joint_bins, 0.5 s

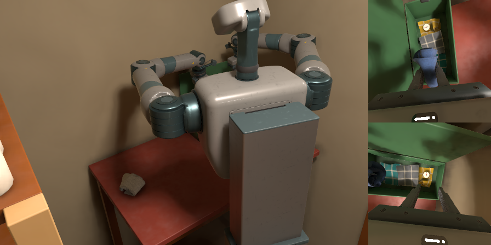R joints 92 32 -95 68 -96 82 20, 790 -291 249, 16 -8 -98, 27 -95 12, 59. L joints 88 7 -96 69 -95 67 -10, 745 -77 209, 21 -21 -96, -95 -29 -14, 31. Torso joints 797. Base. Camera -761 368 980, 85 -18 -50, -25 -97 -7

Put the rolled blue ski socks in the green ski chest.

144 117 134 102 141 151 111 118 119 108 125 97 120 116 121 61 128 128 128 128
